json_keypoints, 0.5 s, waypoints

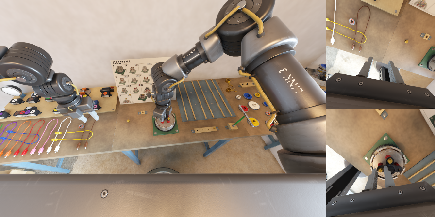R 437 3 113, 0 0 -100, 90 -43 0, 19. L 386 345 194, 0 0 -100, 22 -98 0, 43. Base. Head 0 54. Camera 123 0 640, 58 0 -81, 0 -100 0
{"right": {"points": [437.4, 2.3, 232.8, 420.0, 11.2, 112.8, 455.0, -5.4, 112.8]}, "left": {"points": [385.5, 344.9, 313.8, 392.6, 314.3, 193.8, 378.8, 375.6, 193.8]}, "base": [0.0, 0.0, 0.000], "head": [-0.001, 0.948]}

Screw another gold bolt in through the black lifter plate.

{"right": {"points": [438.1, 3.1, 232.5, 423.8, -10.0, 112.5, 451.8, 16.6, 112.5]}, "left": {"points": [385.4, 345.1, 313.6, 392.5, 314.5, 193.6, 378.7, 375.8, 193.6]}, "base": [0.1, 0.0, 0.000]}
